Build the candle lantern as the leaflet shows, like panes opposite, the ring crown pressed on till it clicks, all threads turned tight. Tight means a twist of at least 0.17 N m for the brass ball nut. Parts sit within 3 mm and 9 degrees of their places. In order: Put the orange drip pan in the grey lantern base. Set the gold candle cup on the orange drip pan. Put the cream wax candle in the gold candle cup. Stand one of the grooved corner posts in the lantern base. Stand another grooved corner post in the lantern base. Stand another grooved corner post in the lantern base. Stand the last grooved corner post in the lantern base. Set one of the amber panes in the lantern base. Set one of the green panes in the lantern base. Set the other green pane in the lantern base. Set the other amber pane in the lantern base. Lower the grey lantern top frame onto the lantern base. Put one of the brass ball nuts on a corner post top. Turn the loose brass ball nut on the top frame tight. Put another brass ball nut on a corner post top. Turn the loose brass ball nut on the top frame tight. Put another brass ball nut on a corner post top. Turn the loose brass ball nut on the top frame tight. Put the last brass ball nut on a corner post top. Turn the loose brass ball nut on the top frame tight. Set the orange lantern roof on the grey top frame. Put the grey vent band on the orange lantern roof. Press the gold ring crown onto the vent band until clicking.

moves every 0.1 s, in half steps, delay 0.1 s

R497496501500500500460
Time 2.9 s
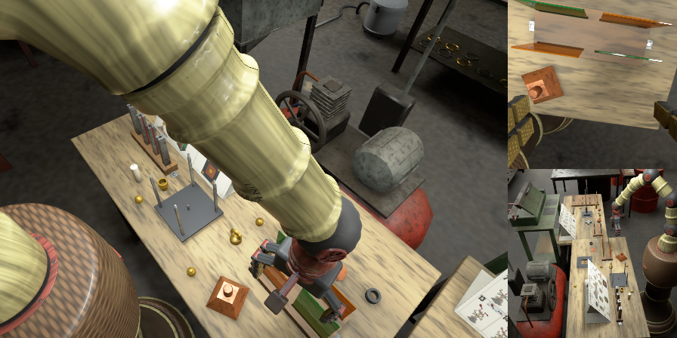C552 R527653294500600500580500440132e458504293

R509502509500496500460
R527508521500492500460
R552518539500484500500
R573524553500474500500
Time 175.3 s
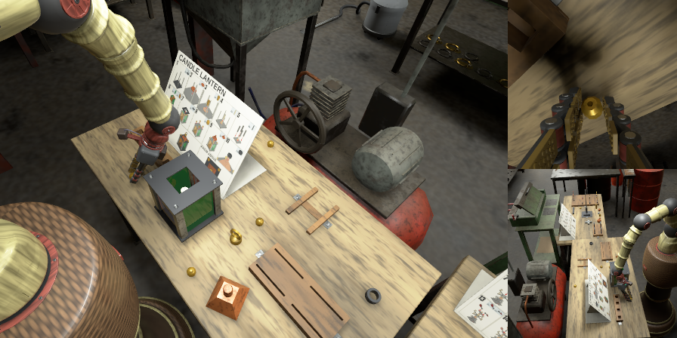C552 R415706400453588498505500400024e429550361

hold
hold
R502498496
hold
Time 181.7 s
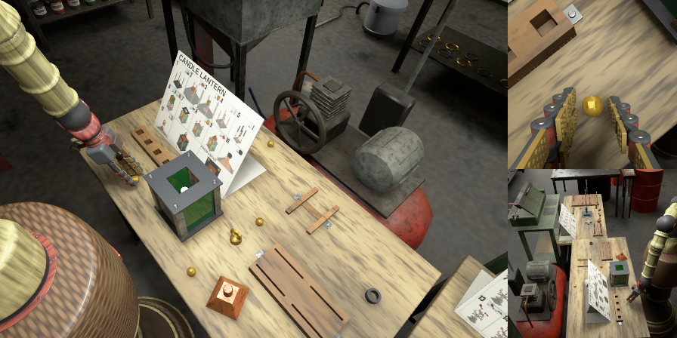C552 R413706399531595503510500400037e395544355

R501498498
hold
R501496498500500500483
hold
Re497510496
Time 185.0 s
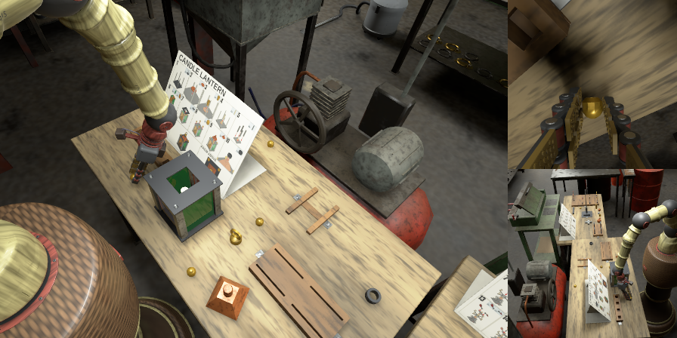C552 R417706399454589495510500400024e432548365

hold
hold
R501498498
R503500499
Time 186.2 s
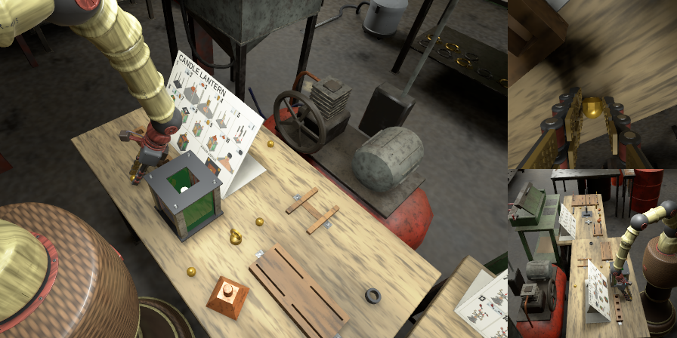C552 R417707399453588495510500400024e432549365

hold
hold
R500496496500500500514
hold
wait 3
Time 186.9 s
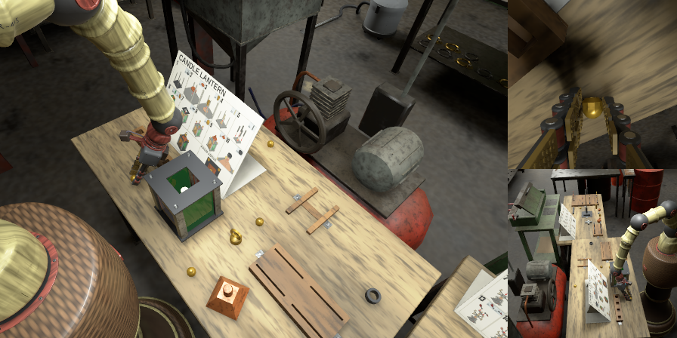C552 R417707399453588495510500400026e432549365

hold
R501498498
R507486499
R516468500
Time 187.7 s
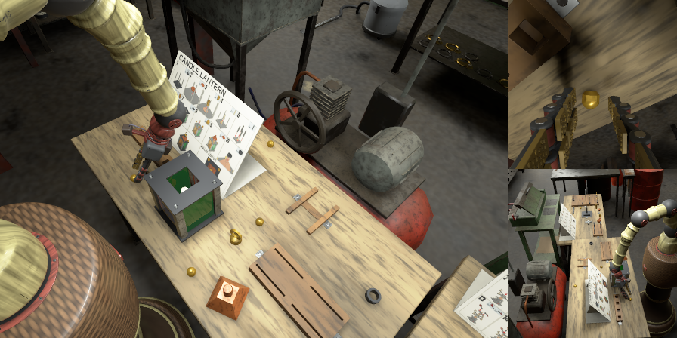C552 R421699400453588496510500400038e434542362

hold
hold
hold
R488496496502502483500
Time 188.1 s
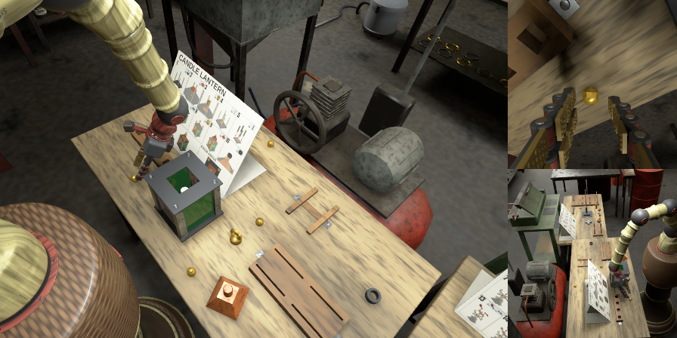C552 R422698399453588495510500400038e434542362

R478494495504504468500
R471494495503504456500
R475496496502504454500
R481496497502502454500
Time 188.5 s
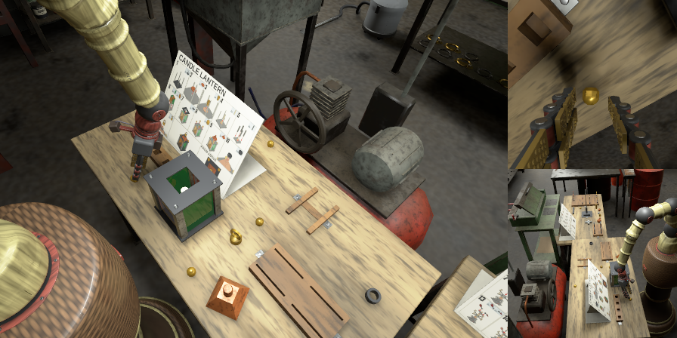C552 R417698399474597497507499400038e420534361

R486496497503502461500
R488496498504502468500
R488496498503502474500
R488494498502502476500
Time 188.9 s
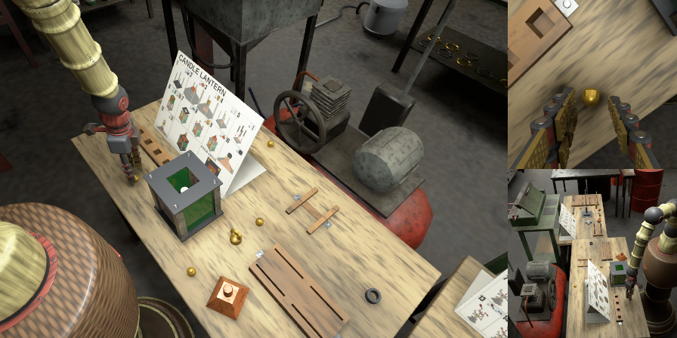C552 R414698399500600500505500400038e408529365

R488494496500502475500
R490494497500504475500
R487496495502504471500
R481496497503504470500
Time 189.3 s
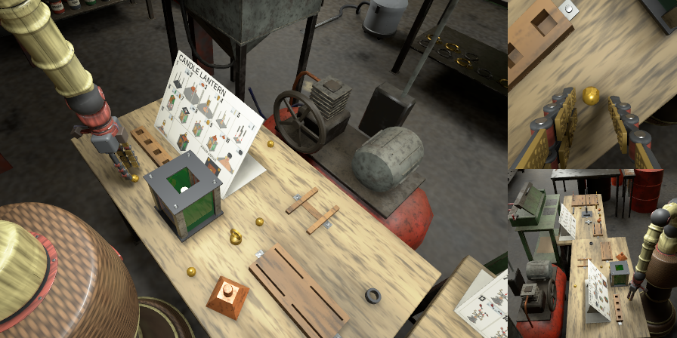C552 R412697399517599500503499400038e398532360

R483496498503502474500
hold
R501496498500500496500
R504496497
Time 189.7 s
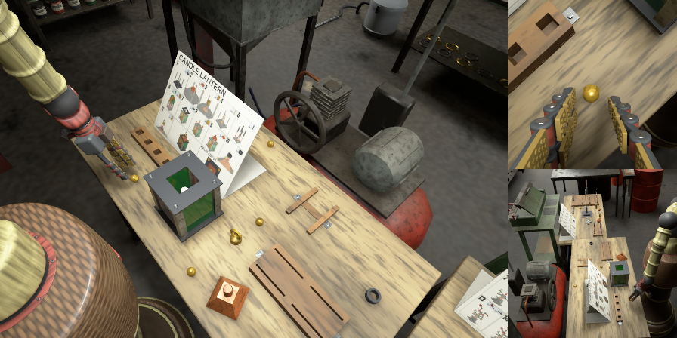C552 R409697399531595501502500400038e392535357

hold
hold
R499500497
R503516499
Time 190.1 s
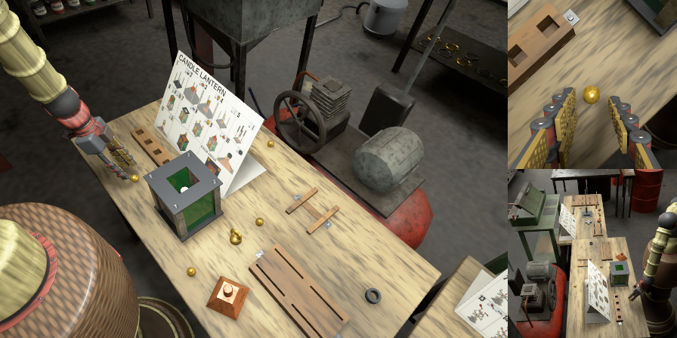C552 R409697399531595501502500400038e392535357

R507534499
R510540499
R512534499
R508522498
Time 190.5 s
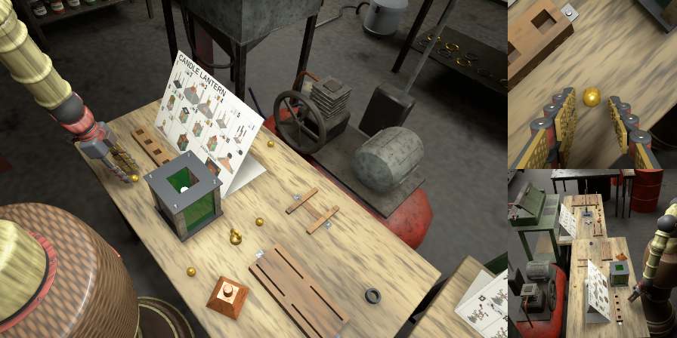C552 R410704400531595500502500400038e392542360

R507514495
hold
R502500496
hold
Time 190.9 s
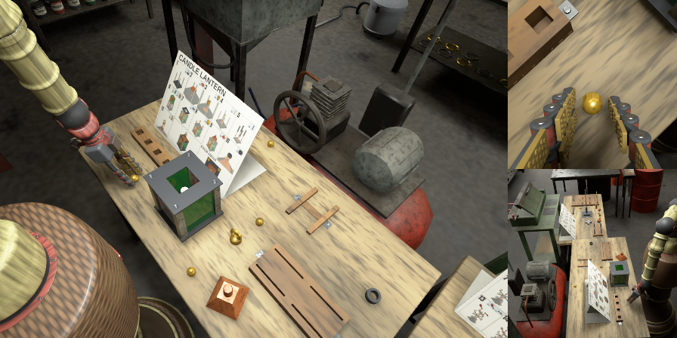C552 R411707400531595501502500400038e393543360

R499498497500500500483
hold
hold
hold
hold
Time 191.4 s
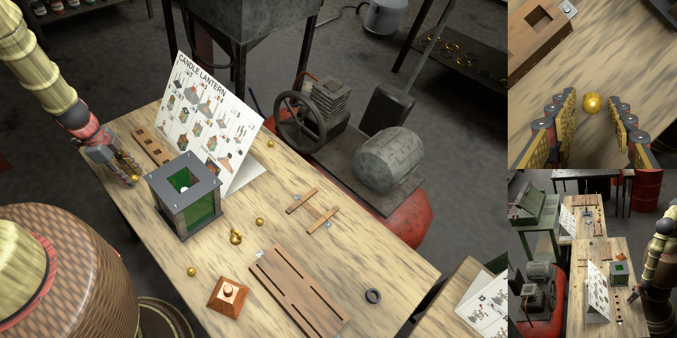C552 R411707400531595501502500400032e393544361

hold
R501496498500500500495
hold
hold
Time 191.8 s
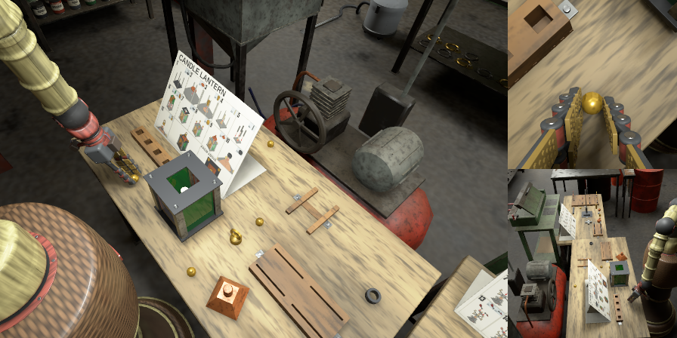C552 R411707400531595500502500400024e393544361

hold
R502490496501500514500
R502482496501500528500
R505482498499500531500
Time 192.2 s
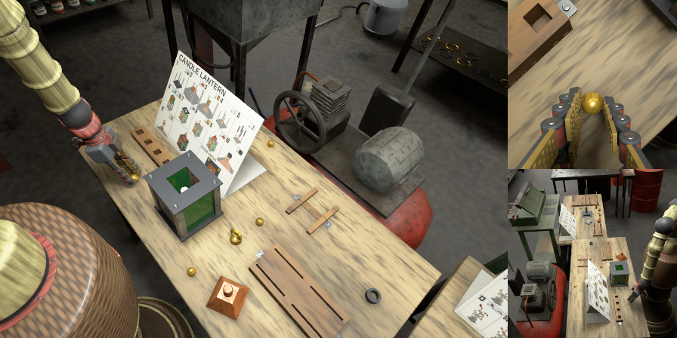C552 R411706399523597501502500400024e397540362

R505488498499500527500
R504492500498500524500
R503492499499500522500
R505494496500500521500
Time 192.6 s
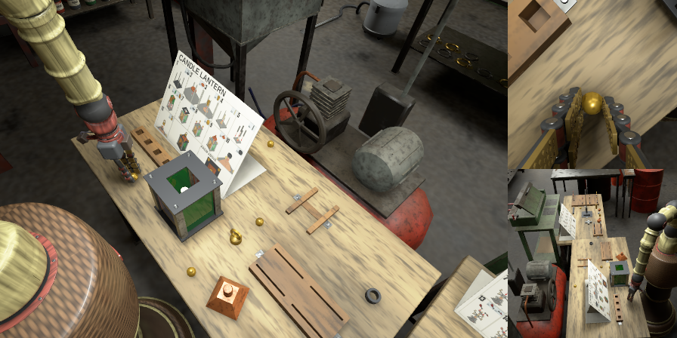C552 R412704400505600500503500400024e406534371

R506496494500500521500
R506496497498500520500
R503494499500500521500
R501494498501500519500
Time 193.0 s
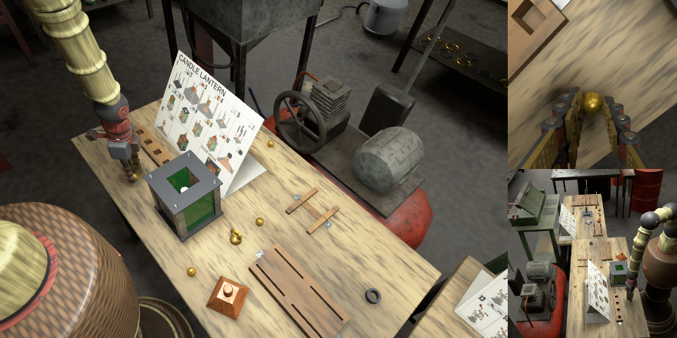C552 R413704399491600499502499400024e414534371

R501496498501500523500
R504500500500500534500
R507504499500500543500
R509506500500500543500
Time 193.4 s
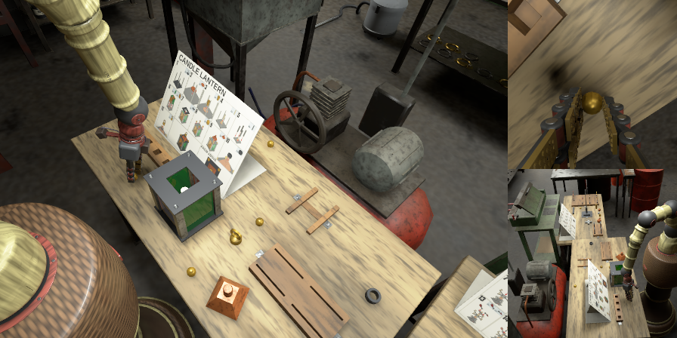C552 R414705400470595499503500400024e424540367

R505508498501500537500
R502506496500502521500
R500500496
R499496497500500500500
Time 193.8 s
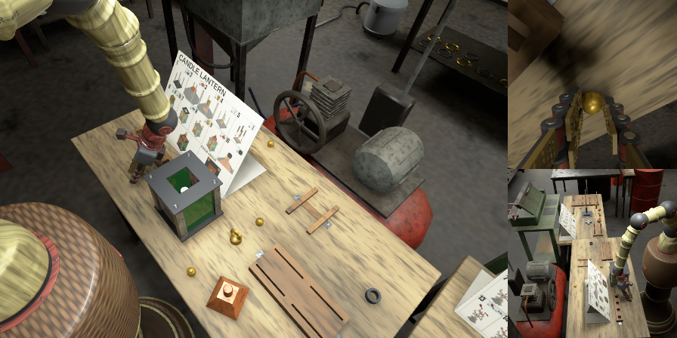C552 R415706400455589499502500400024e432546367

hold
hold
R502498496
R502500496
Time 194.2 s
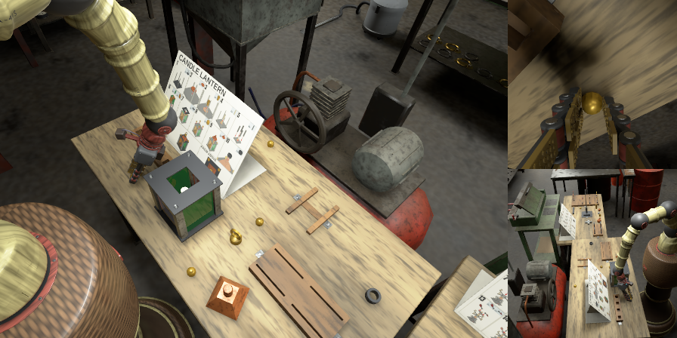C552 R415706400455589499502500400024e432546367

R499504497
R499504497
R499502497
R501496498
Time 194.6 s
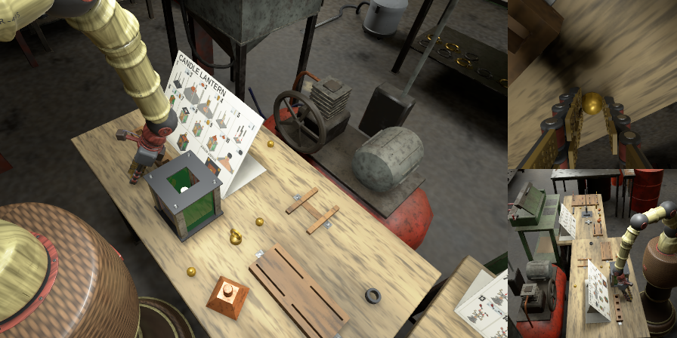C552 R415707400454589499502500400024e432547367

hold
R499496497
hold
hold
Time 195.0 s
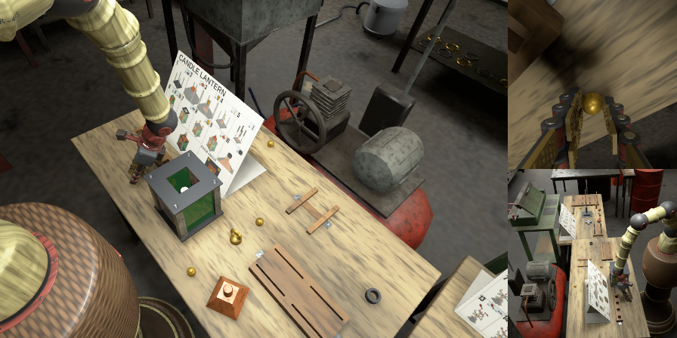C552 R415707400455589499502500400024e432547367

hold
R502496496500500500514
hold
hold
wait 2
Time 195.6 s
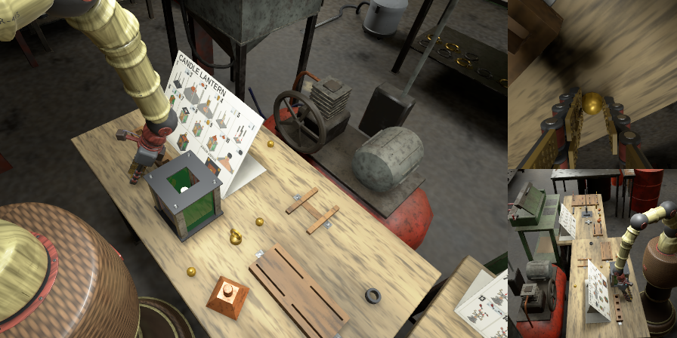C552 R415707400455589498502499400027e432547367

hold
hold
hold
R503492499
R510474499
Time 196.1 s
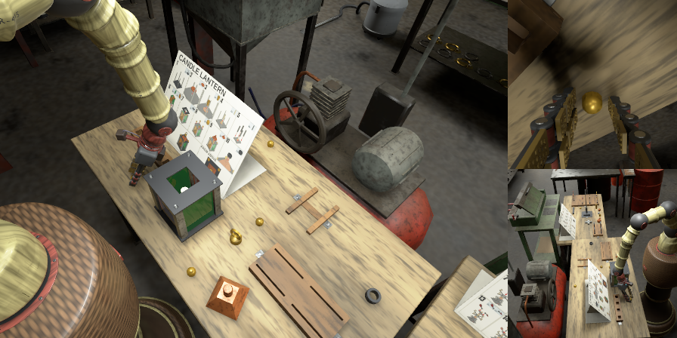C552 R415707400455589498502499400038e432547367

R520458497
R524450497
R520456497
R512474499
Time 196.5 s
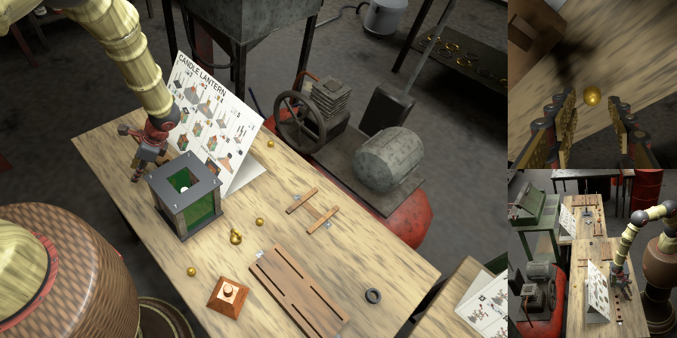C552 R419700400455589499502500400038e433540364

hold
hold
hold
R503472490500498500503
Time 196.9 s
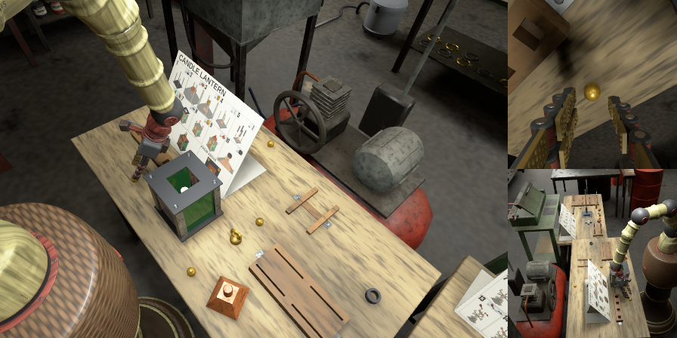C552 R420698400455589498502499400038e433540364

R510446482501498498500
R518416471502494496500
R525402459502492496500
R529394454500488496500
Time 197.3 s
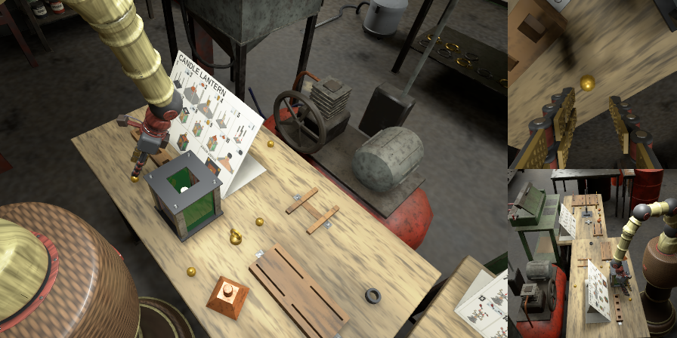C552 R422687396456590498505500400041e432527355

R530394453498486495500
R531396451499484493500
R534400446499482493500
R542422430499474488500
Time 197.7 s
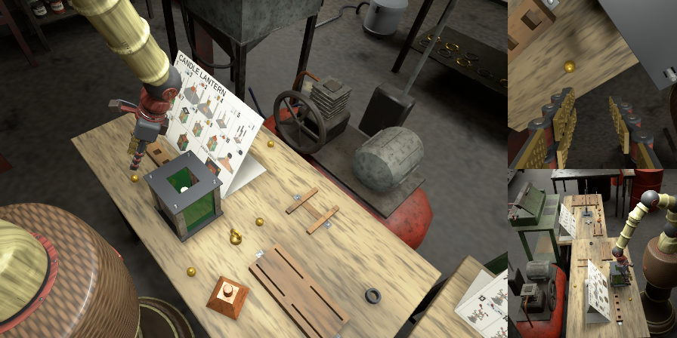C552 R428666387461592496514501401041e427511340

R555450416501466485500
R562476402502460483500
R566490399506458481500
R567496397509454480500
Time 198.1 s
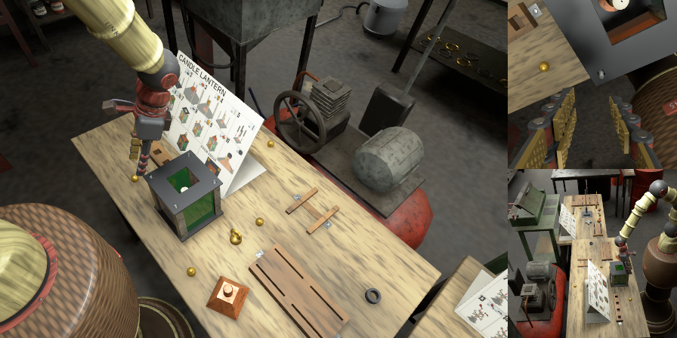C552 R439657370472596490536501407041e424503327

R567498397509454480500
R567500397509454480500
R566500399510456481500
R565502401511458483500
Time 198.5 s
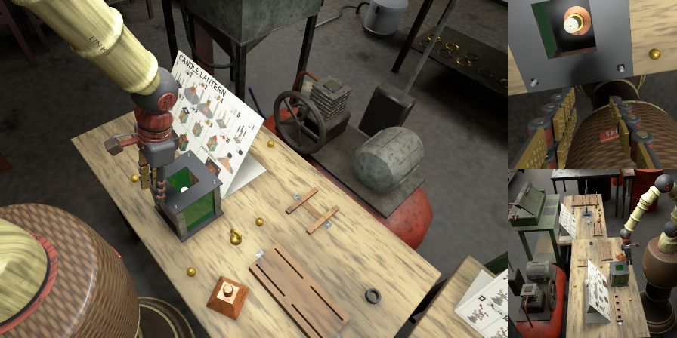C552 R453657349488599492563501423041e422500314

R562510402510464485500
R552540417508472489500
R541570436505480491500
R528598456503486495500
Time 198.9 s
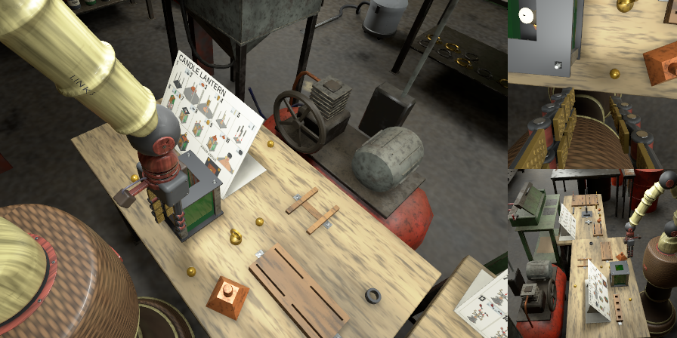C552 R464662332497600499579501439041e427502308

R521608470502490496500
R514610474
R511604476500496496500
R507586479500496496500
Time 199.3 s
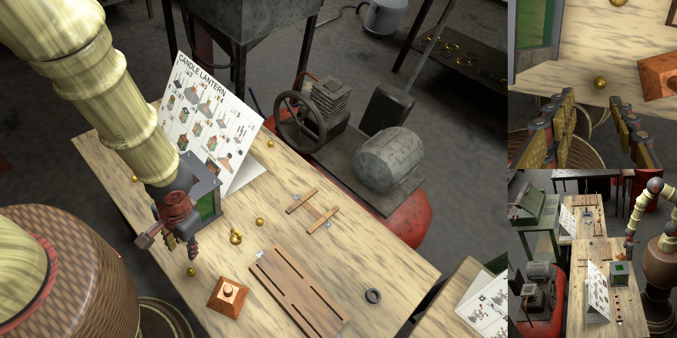C552 R469684326498600500582501443041e445517314

R503562486
R502532492
R500510496501500498500e503514499
hold
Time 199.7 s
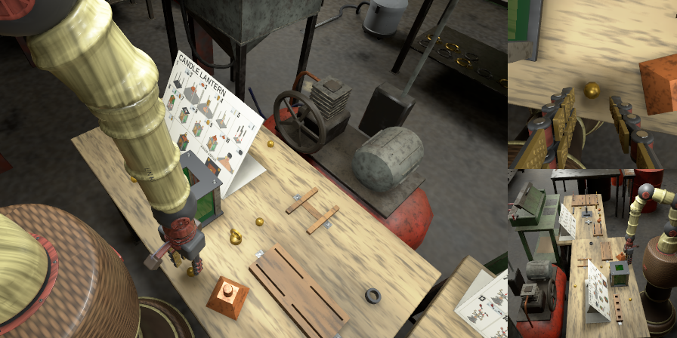C552 R470695323500600500583500445041e451524315

hold
hold
hold
hold
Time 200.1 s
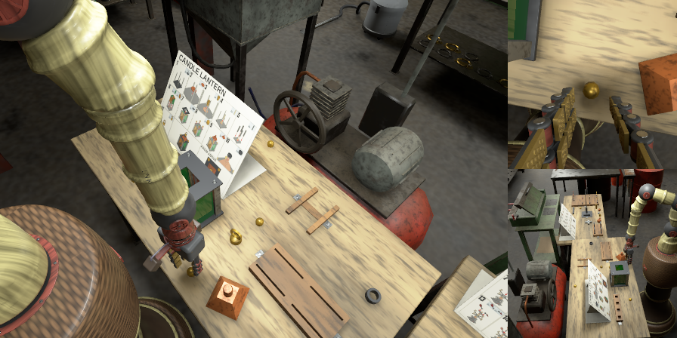C552 R470695323500600500583500445041e450524315

R498500504
hold
hold
hold
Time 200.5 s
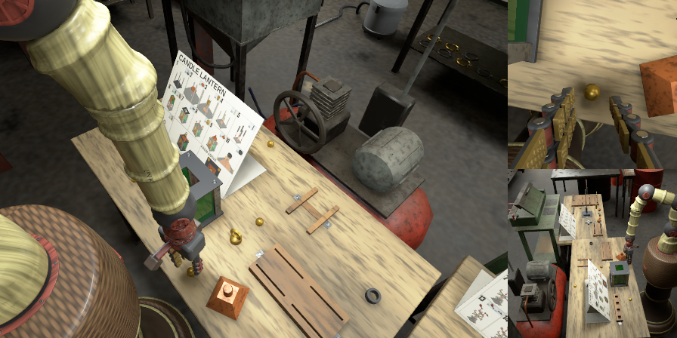C552 R470696324500600500583500445041e451524315

R499512497500492500500
R499530497500486500500
R496544498500486500500
R498546499500492500500
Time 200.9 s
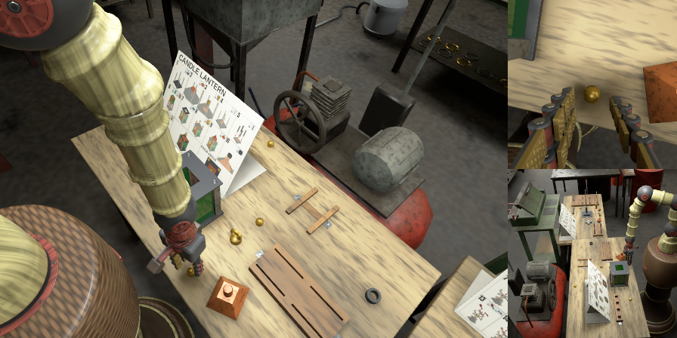C552 R470701324500600500587500451041e454529317

R498540499500496500500
R498528499
R498512499
hold
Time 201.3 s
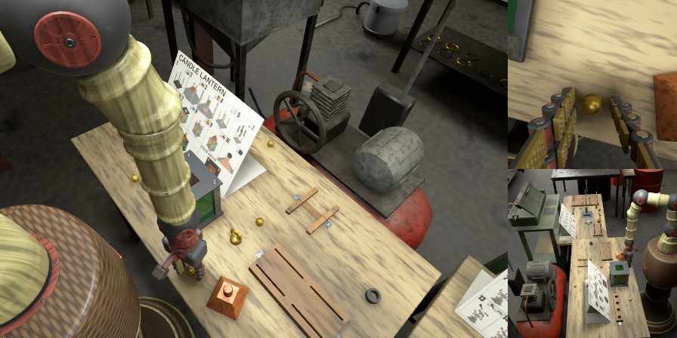C552 R470708324499600499588500452041e458535318

R498496499501500498500
R498496499501500498478
R498498499
hold
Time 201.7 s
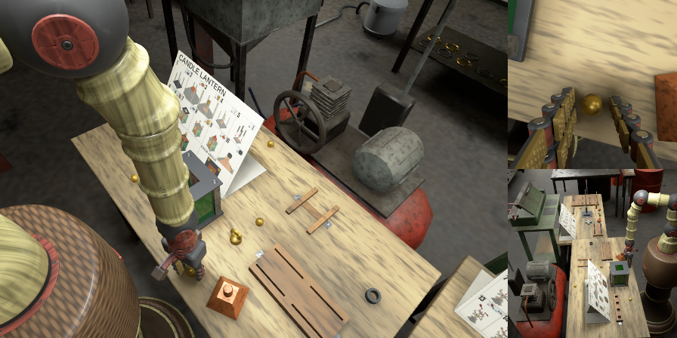C552 R470708324500600500588500452041e457535318

hold
hold
hold
hold
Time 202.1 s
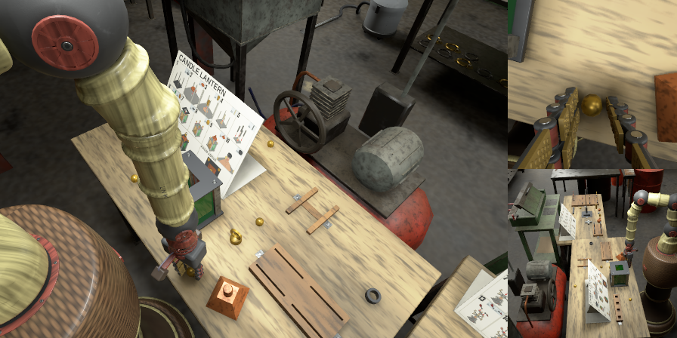C552 R470708324500600500588500452025e457535318

hold
hold
hold
R498498499500500500494
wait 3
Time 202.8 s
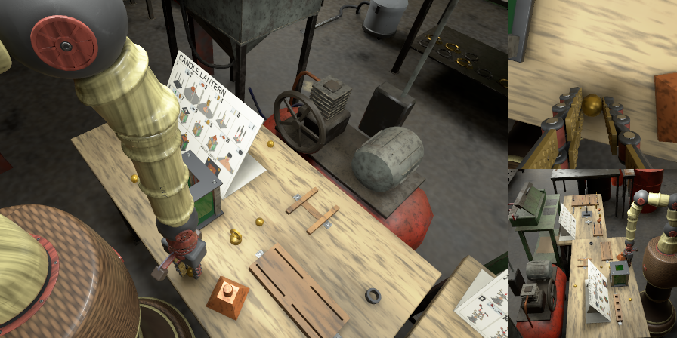C552 R470708324500600500588500452023e457535318

hold
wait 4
R496498498
hold
hold
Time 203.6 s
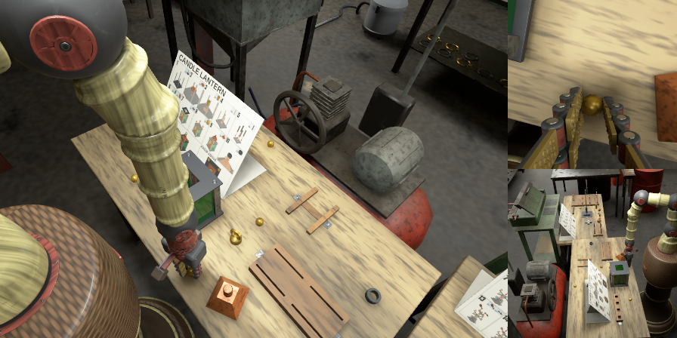C552 R469708324500600500588500452023e457535318

hold
R498474499500498500500
R496450503500494500500
R496418512500484500500
R490400519501470503500
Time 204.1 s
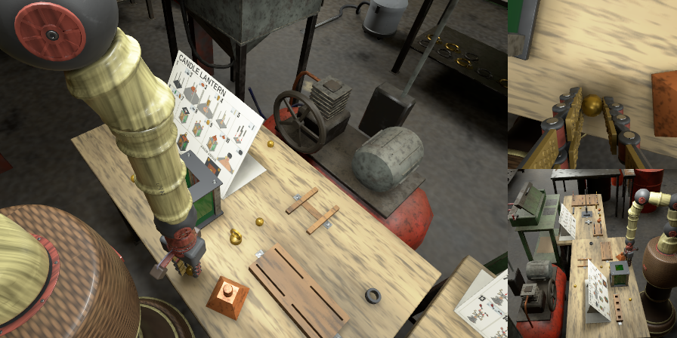C552 R469702324500600500589500455023e452527317

R492386527502452501500
R489384533500438500500
R488386535499426502500
R488390535499416502500
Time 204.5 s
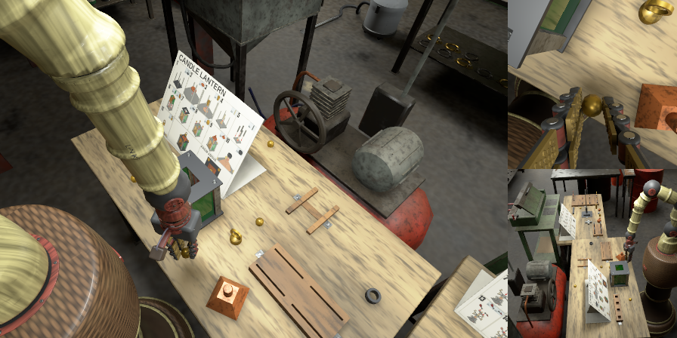C552 R467680330501600500599499488023e436509313

R488400535501410503500
R488416535501408503500
R489440533502406501500
R489460533500406500500
